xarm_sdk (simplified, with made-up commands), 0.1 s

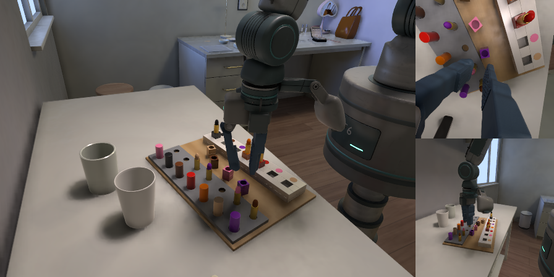R 521 82 95, 0 0 -100, -92 39 0, 20. Base. Camera 765 482 419, -31 -81 -50, -94 34 3
arm.set_servo_cartesian([520.5, 82.4, 95.4, -179.9, -0.2, -112.9])
arm.set_gripper_position(191)
base.move(0.0, 0.0, 0.0)

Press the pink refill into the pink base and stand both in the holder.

arm.set_servo_cartesian([538.9, 98.4, 80.7, -179.7, 0.1, -117.4])
base.move(0.1, 0.0, 0.0)
